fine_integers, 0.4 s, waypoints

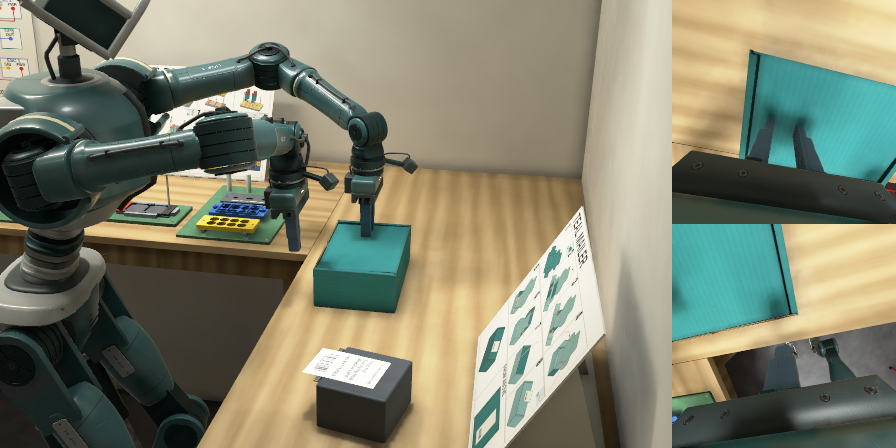R 411 27 114, 7 0 -100, -12 -99 -1, 0. L 544 172 91, 1 0 -100, -13 -99 0, 27. Base. Camera 599 -1464 779, -7 92 -38, 100 7 0
41145,2692,11378,-31275,1846,-1122,0,54387,17177,9069,-31346,2043,-136,2729,0,0,0

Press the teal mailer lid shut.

41388,-3216,10643,-32227,-808,-2380,1531,55256,17521,13228,-31104,3206,35,1929,-3,1,1
